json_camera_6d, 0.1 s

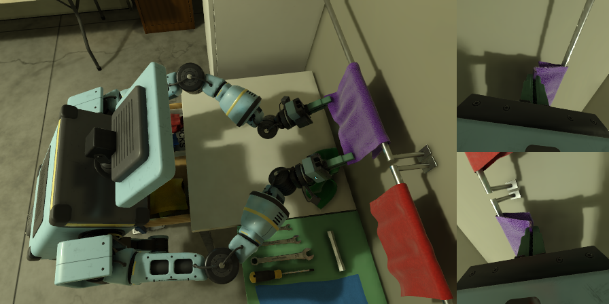R 343 16 869, 83 -36 -42, 53 30 79, 3. L 312 -160 964, 84 -35 -42, -53 -31 -79, 3. Base. Camera 1212, -1 -45 -90
{"right": {"position": [0.343, 0.016, 0.869], "rotation": [0.160, 0.881, -0.444, 0.529, 0.304, 0.792], "gripper": 0.003}, "left": {"position": [0.312, -0.160, 0.964], "rotation": [-0.149, -0.885, 0.441, -0.527, -0.306, -0.792], "gripper": 0.003}, "base": [0.000, 0.000, 0.000]}

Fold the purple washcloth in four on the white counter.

{"right": {"position": [0.320, 0.020, 0.868], "rotation": [0.169, 0.880, -0.444, 0.439, 0.336, 0.833], "gripper": 0.004}, "left": {"position": [0.286, -0.157, 0.959], "rotation": [-0.158, -0.883, 0.442, -0.437, -0.339, -0.833], "gripper": 0.005}, "base": [0.000, 0.000, 0.000]}
